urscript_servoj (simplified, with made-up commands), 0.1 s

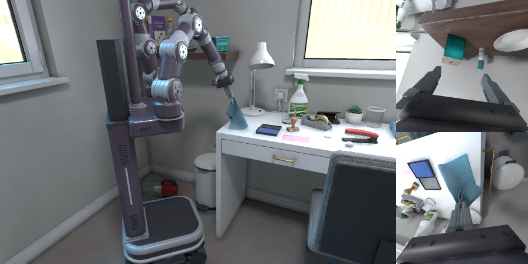R joints -40 22 18 94 -34 31 19, 463 71 920, 42 -2 -91, -67 66 -33, 2. L joints 31 -15 -11 110 8 42 -10, 383 358 1291, 75 34 -57, -41 91 0, 94. Torso joints 616. Camera -105 -1194 1252, 26 89 -37, 96 -29 -3
right: servoj([-0.7058, 0.3798, 0.3157, 1.6486, -0.5856, 0.5427, 0.3307])
right: rq_move(249)
left: servoj([0.5401, -0.2692, -0.2002, 1.9136, 0.1435, 0.7395, -0.1778])
left: rq_move(0)
set_torso([0.616])

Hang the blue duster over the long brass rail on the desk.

right: servoj([-0.8209, 0.4209, 0.3146, 1.5612, -0.6783, 0.6194, 0.4842])
right: rq_move(255)
left: servoj([0.5414, -0.2691, -0.2001, 1.9136, 0.1471, 0.7396, -0.1813])
